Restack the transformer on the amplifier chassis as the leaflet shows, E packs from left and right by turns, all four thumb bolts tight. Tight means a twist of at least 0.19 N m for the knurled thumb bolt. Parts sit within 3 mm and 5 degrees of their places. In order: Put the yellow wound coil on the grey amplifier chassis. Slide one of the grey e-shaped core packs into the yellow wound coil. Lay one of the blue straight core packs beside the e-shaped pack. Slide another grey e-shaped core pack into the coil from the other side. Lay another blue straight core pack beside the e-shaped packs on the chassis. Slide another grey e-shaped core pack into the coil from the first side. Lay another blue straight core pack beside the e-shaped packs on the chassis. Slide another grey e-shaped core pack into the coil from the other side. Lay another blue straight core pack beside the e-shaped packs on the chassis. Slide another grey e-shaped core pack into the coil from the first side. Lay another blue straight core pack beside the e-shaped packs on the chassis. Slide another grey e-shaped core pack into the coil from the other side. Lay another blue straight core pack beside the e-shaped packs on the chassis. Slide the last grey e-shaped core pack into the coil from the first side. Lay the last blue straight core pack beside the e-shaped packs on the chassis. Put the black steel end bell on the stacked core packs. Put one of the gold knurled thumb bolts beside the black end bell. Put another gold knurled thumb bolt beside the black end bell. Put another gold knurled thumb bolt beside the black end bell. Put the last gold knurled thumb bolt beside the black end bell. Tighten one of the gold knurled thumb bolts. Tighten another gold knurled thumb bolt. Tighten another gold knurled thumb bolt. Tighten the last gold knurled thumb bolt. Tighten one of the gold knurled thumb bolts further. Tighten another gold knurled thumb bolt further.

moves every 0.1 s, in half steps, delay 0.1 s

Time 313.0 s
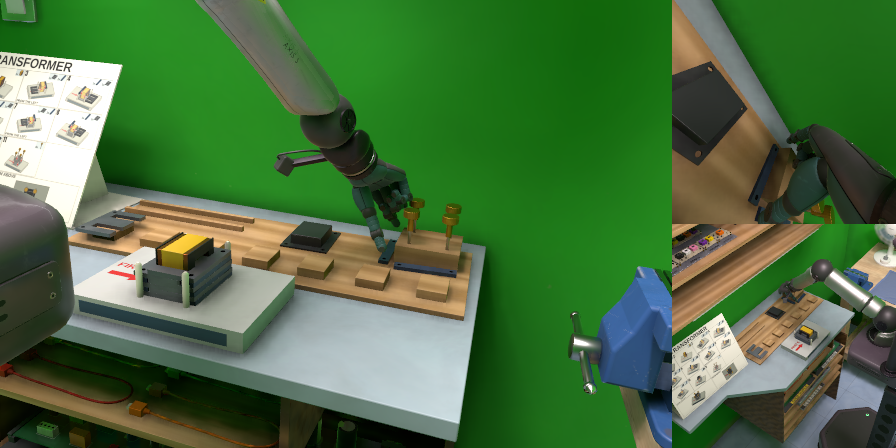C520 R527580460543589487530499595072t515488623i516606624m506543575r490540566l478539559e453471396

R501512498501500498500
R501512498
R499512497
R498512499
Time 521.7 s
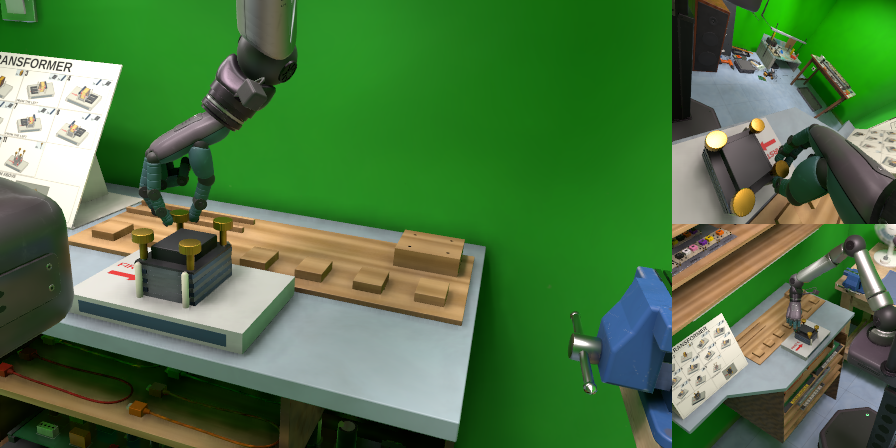C520 R452564423500600499401500488017t513530624i524562626m507562625r491540563l479539556e484452367

R501496496502638501500r500500497l500500498
R501498496500636500500
R499498496500636500500r500500497l500501498
R499498496500636500500
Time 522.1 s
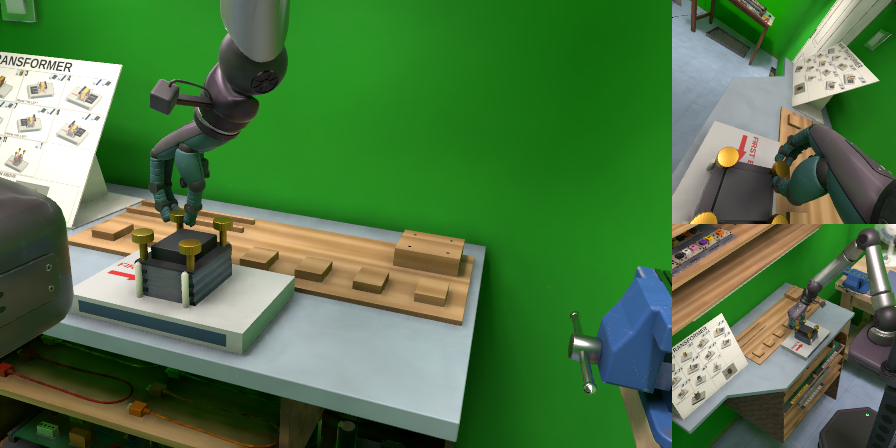C520 R452564423499600500426499567017t513530624i524562626m507562625r491540559l479539554e486443354

R500498494498636499500
R499498496498636499500t506525491r499501499l500501499
R497498495499636497500e503538554
R497498497501636498500
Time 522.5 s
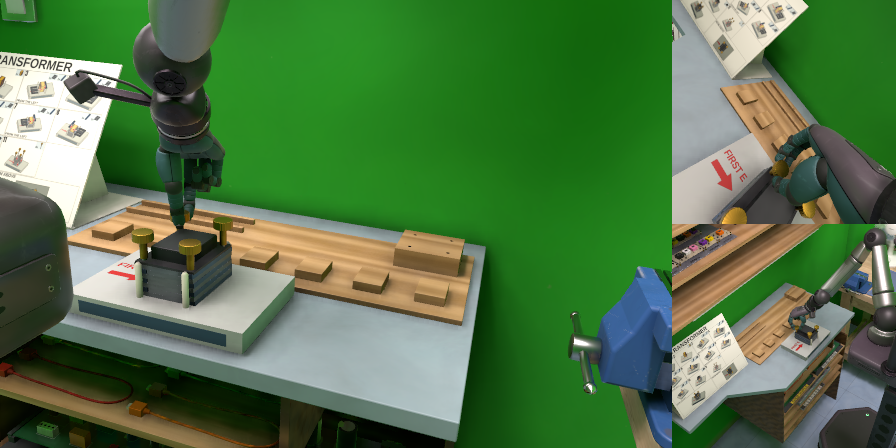C520 R452564423499600499501501600017t514530624i524562626m506562625r491540558l479540552e492446350

R497498497501636498500i498485495r500502499l500501499
R496498499499636497500e444532604
R496498499499636497500
R496498499498636499500
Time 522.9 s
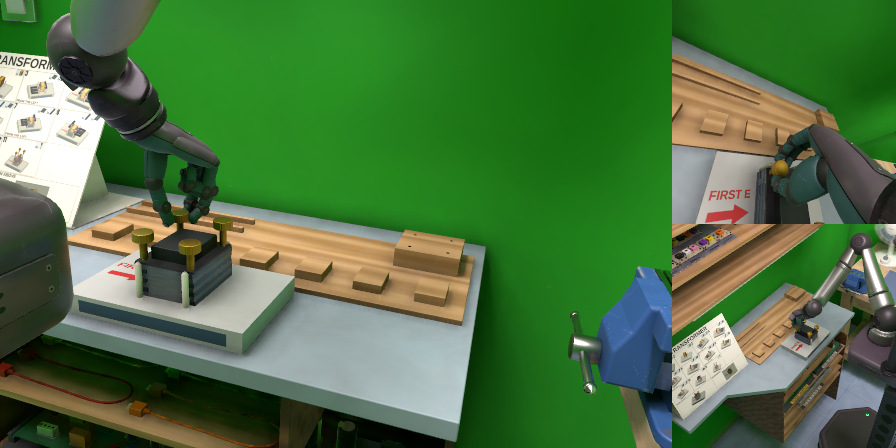C520 R452564423499600500576501565017t515530624i525562626m506561625r490542556l478542551e486452365

R497498501498636499500e460550575
R497498501498636499500
R497498501498636499500
R499498502498636499500
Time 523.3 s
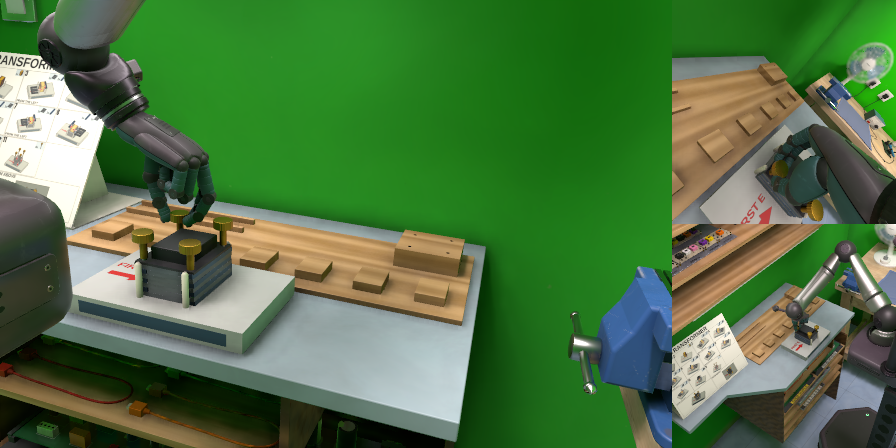C520 R452564423499600500599501486016t515530624i525562626m506561625r490542556l478542551e479460378

R500498500500636500500e507552523
R502498501500636500500
R502498501500636500500
R502498501500636500500
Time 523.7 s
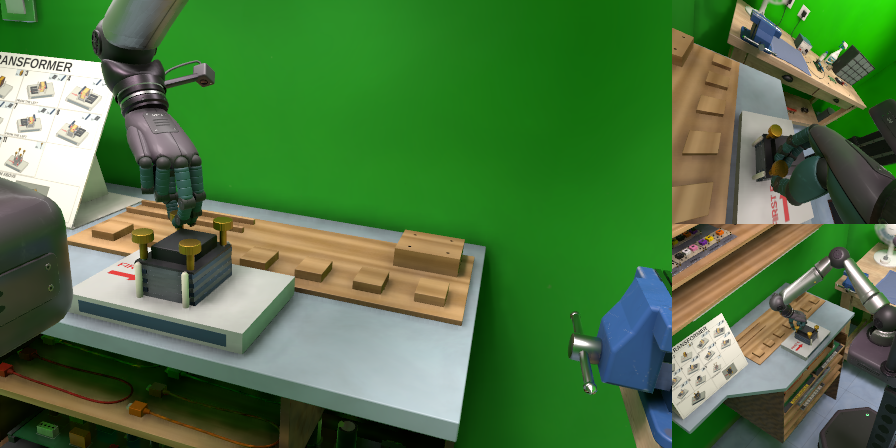C520 R451564423500600500556500417016t515530624i525562626m506561625r490542556l478542551e479468383

R503498499500634500500t503525491r500501499
R503498499499622502500
R503498497499604502500
R503498497502566501500
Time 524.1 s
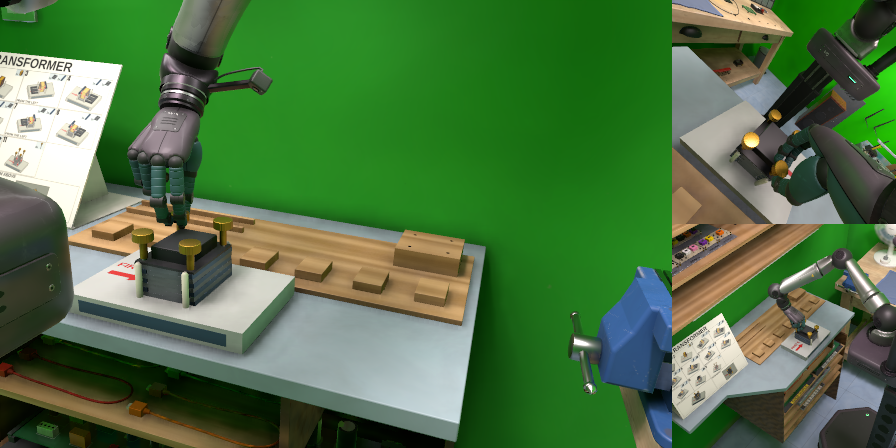C520 R451564423500600500477500403016t515530624i525561626m506561625r490543556l478542551e486472380

R501498496502532501500
hold
hold
hold
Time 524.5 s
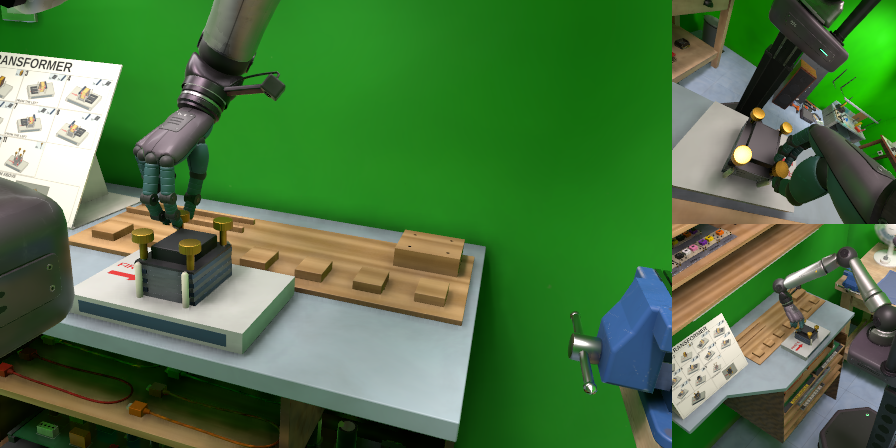C520 R451564423499600499450499414016t514530624i525561626m506561625r490543556l478542551e490472376

R501498496502470501500t502513497i498493498m500494498
R501498498503438499500t501500500i500499500m500499500
R501498498503402499500t500498500i500502500m500502500
R500498500501380498500t500496500i500504500m500504500
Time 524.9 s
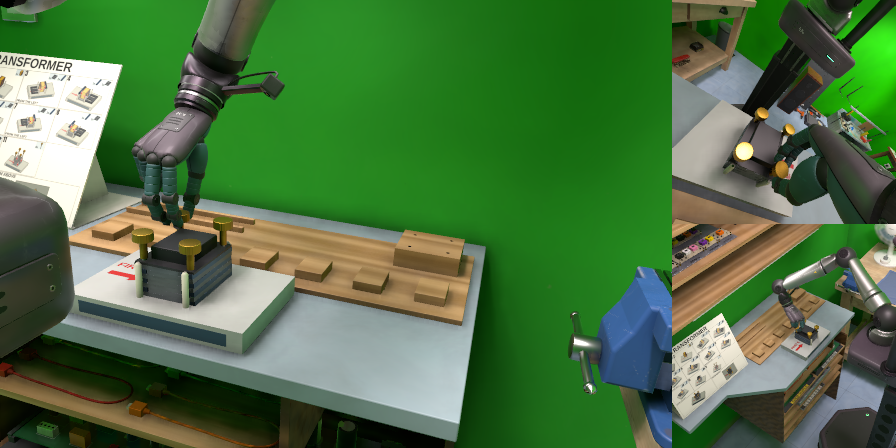C520 R451564423499600500463500407018t514529625i525562626m506562626r490543556l478542551e488472377

R500498500500368500500t500494499i500509499m500508499r500499502l500499501
R500500500501364498500i499507499m500508499r500497503l501497503
R499498497501364498500t501498500m500504500r500498506l500499504
R499498497501364498500t501501500i499500500r500499504l500499503
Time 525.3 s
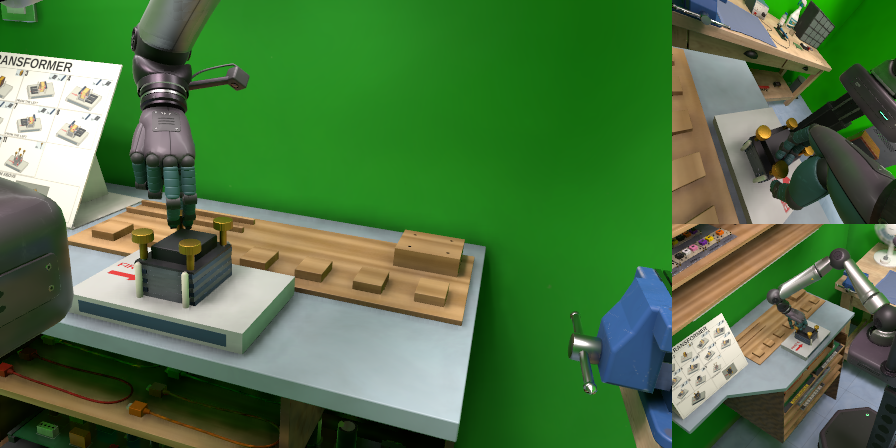C520 R452564423499600500538500408031t514523624i525569625m506569625r490542557l478541552e480470383

R499498497500364500500r500500503l500501504e496460482
R501498498500364500500r500500502l501499504
R501498496502364501500r500500502l501499504
R499498496502364501500r500500502
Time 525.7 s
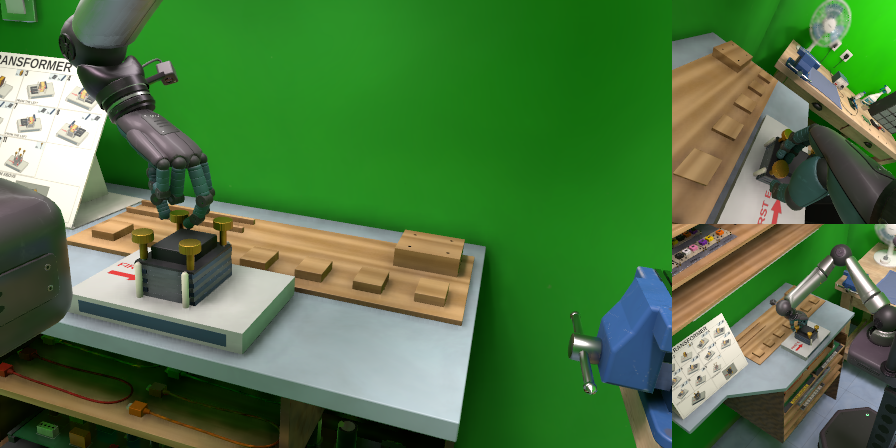C520 R451564423499600500595501467031t515524624i524569625m506570625r490540562l478540557e478462380

R499498496502364501500r500500502e537454432
R499498496503364499500r500500502
R501498496502364501500r500500502e554464408
R502498494502364501500
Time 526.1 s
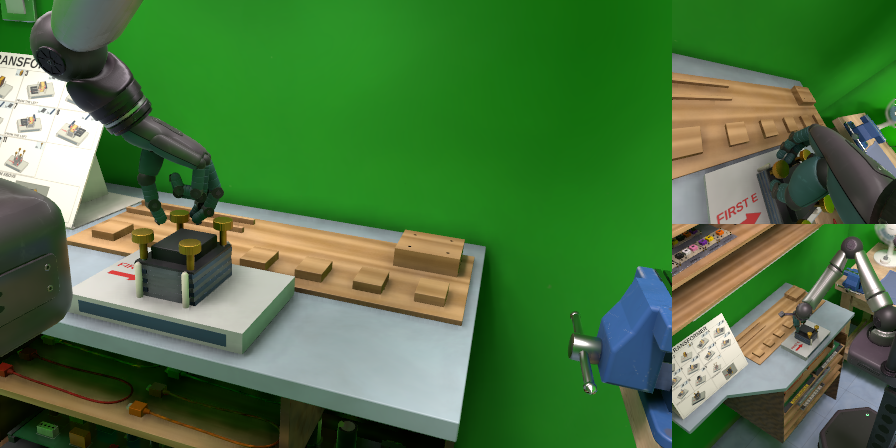C520 R451564423499600500587501549031t515524624i524569625m506570625r490540565l479539559e483454369

R502498494502364501500e554476396
R503498497502364501500
R503500497502366501500
R504498499502368501500
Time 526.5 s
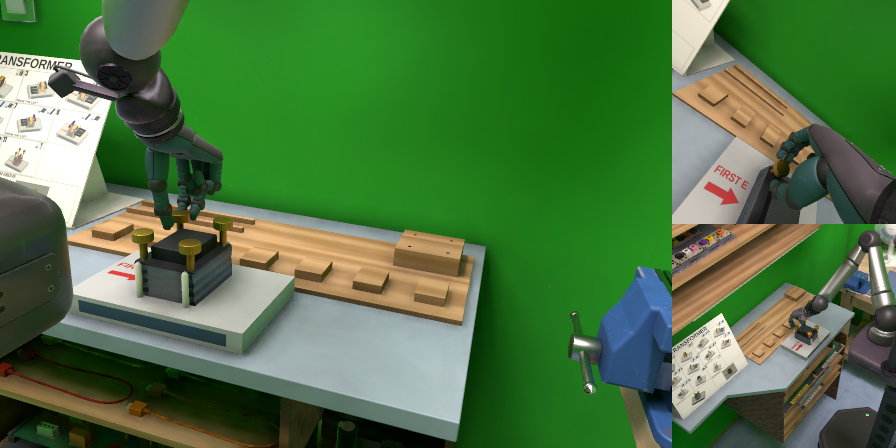C520 R451564422500600499521501598031t515524624i524569625m506570625r490540566l479539559e492448352

R504498501501368503500
R504496501501368503500
R504496501501366503500
R506498500499366502500e486530561
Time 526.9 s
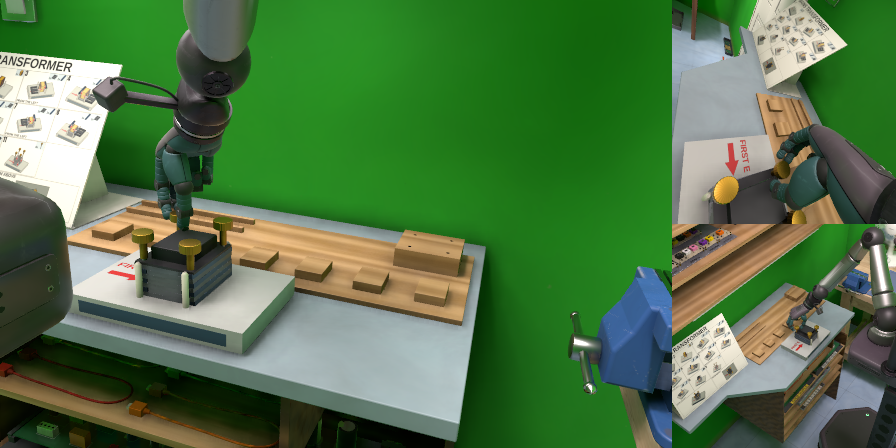C520 R451564423500600500442500581031t515524624i524569625m506570625r490540566l479539559e486442352

R506498500499364502500
R504498501500364500500
R502498501500364500500
R501498503500366500500e470554583
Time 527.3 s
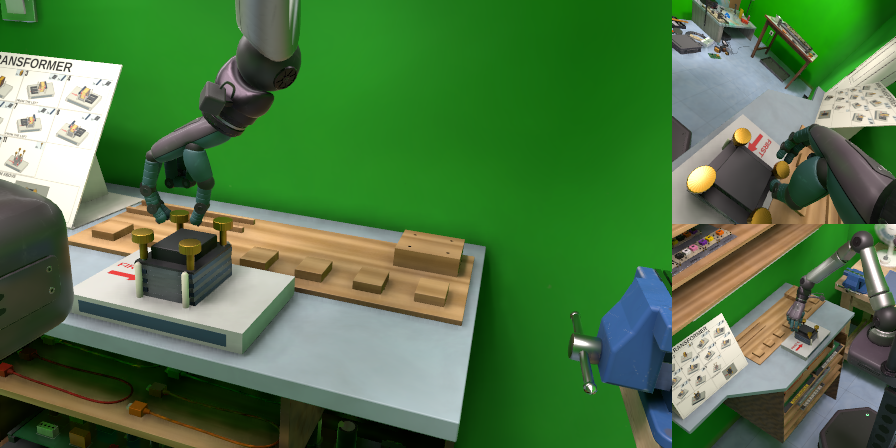C520 R452564422499600501401499510031t515524624i524569625m506570625r490540566l479539559e484448363

R501498503498366499500
R499498504498364499500
R499500504501364498500
R497500503501366498500
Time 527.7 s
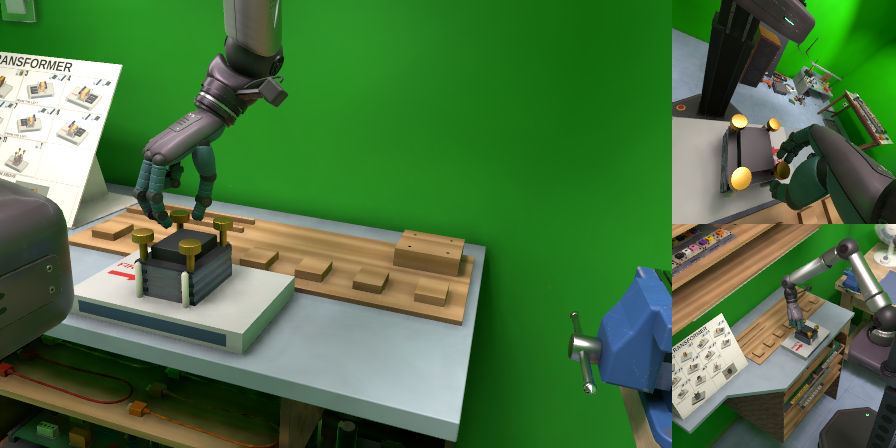C520 R452564422499600500426500433031t515524624i524569625m506570625r490540566l479539559e478456376

R497498501501378498500
R496498501500394500500
R497498501500430500500
hold
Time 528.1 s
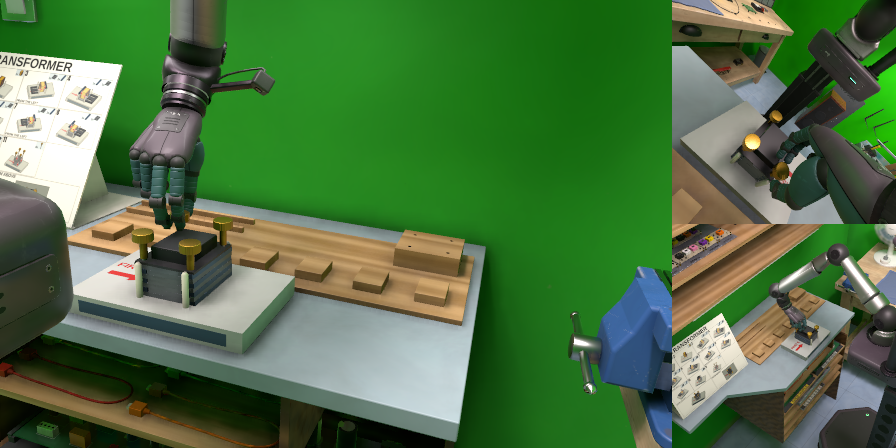C520 R452564422499600500494500400031t515524624i524569625m506570625r490540566l479539559e469458384

hold
hold
R501498498500528500500t500504500i500496500m500495500
R501498498500560500500t500511500i500489500m500488500
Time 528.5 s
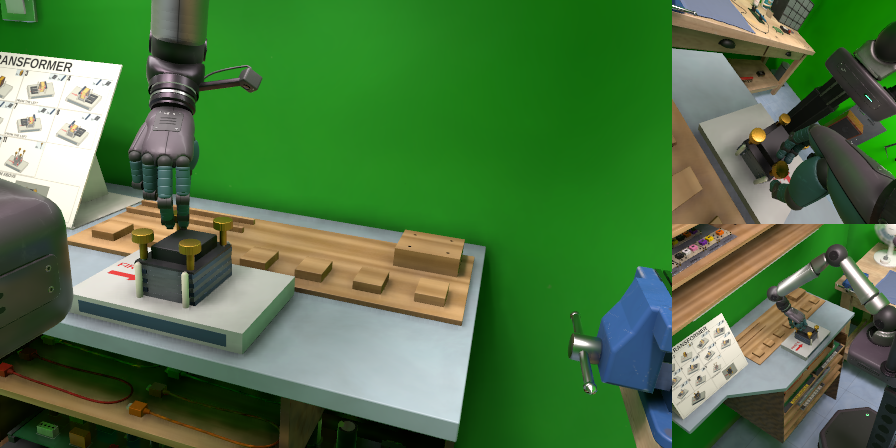C520 R452564423499600500509500400031t515524624i524569625m506570625r490540566l479539559e467458385

R503500499500596500500t500511500i500488500m500488500
R503500499500618500500t500507500i500495500m500494500
R503500499500630500500t502505498i499498499m500498498
R503500499500636500500t503514495i498495497m499494496r500500498l500501498
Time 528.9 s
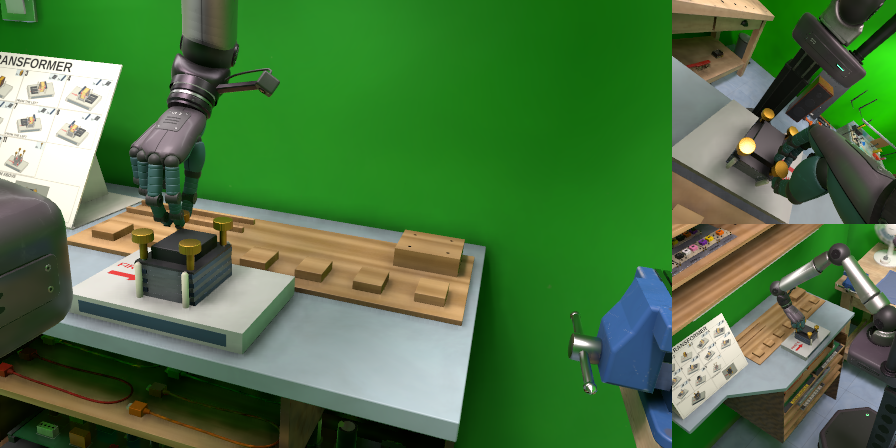C520 R451564423500600500461500408018t514529625i525562626m507562627r490540566l479539559e473459382

R503500497499638502500t504523492i498490496m499489494r500500497l500500497
R503498497499638502500t504523492i498488496l501500497
R501498496501638503500t504523492i498487496m500488495r500500497l501500498e530446424
R501498496502638501500r500500497l501501498
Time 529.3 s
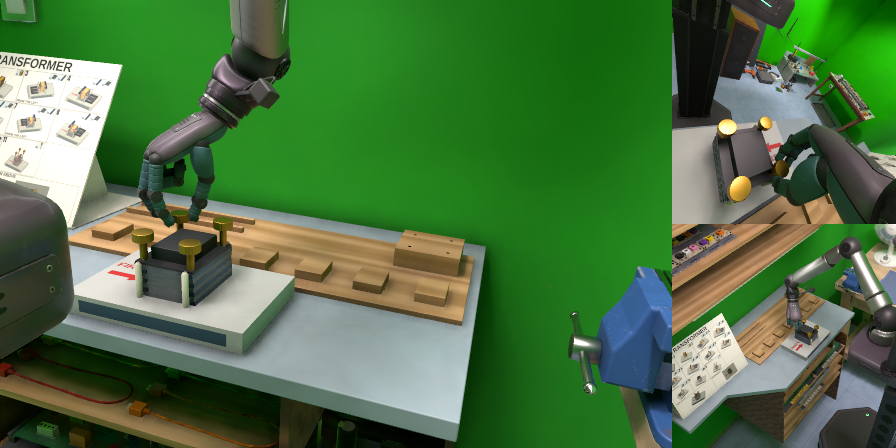C520 R452564423500600500405500468017t514531624i524562625m506562625r491540563l479539557e482454371

R501498496500638500500l500500498
R501498496500638500500m499488495r499500497l500500498
R499498496500638500500
R499498496500638500500t505524492r500501497l500501498
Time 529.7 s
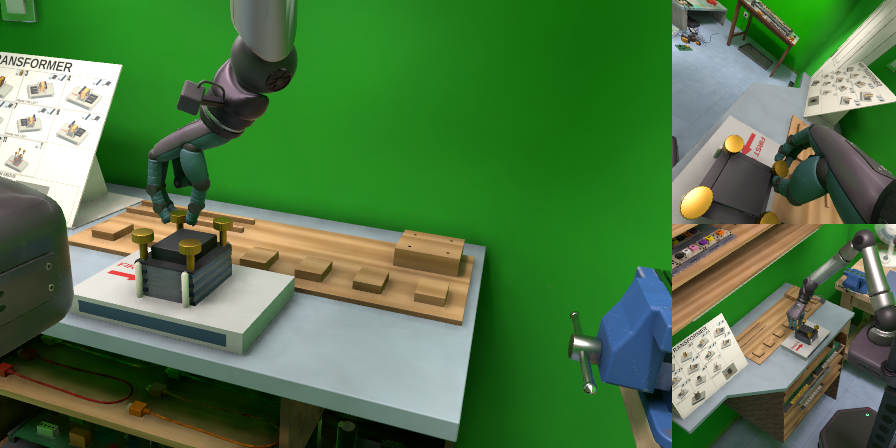C520 R452564423499600500413500549017t514530624i524562625m507562625r490540560l479540554e484444358

R500500494500634500500
R500500494498632499500e544532475
R498498493498632499500t504524491r499501498l500501498
R497498495501636498500
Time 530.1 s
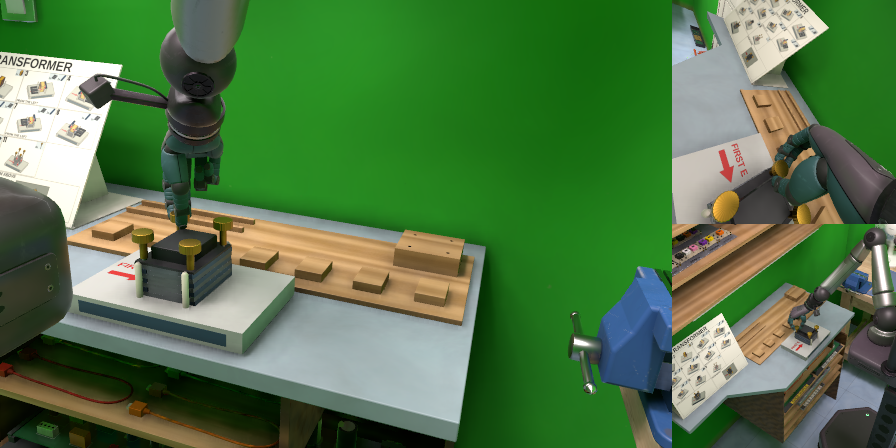C520 R452564423499600500478500598016t515531624i524562626m506561625r491541558l479540552e491444349

R497498497501636498500
R497498497501636498500r500502499e454532600
R496498499499636497500
R496498499499638497500
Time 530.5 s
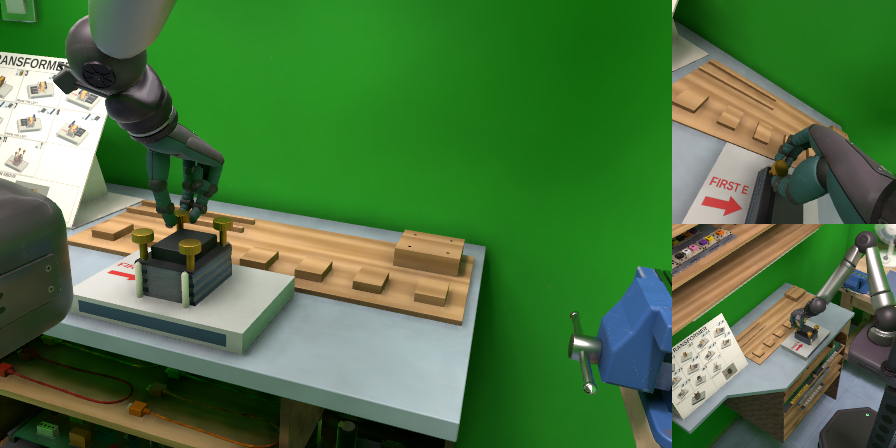C520 R452564423498600500558501581016t515530624i524562626m506561625r490542556l478541551e488450360

R496498499498638499500e449546588
R496498499498638499500
R498498499498636499500
R498498499498636499500e481556551
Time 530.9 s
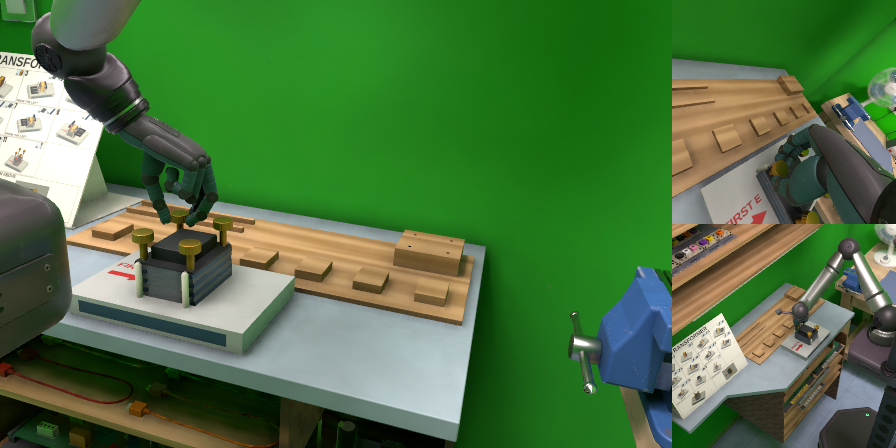C520 R452564423499600501599501510016t515530624i524562625m506561625r490543556l478541551e479457375

R500498500498636499500
R500498500497638501500
R500498500497638501500
R502498501498638499500
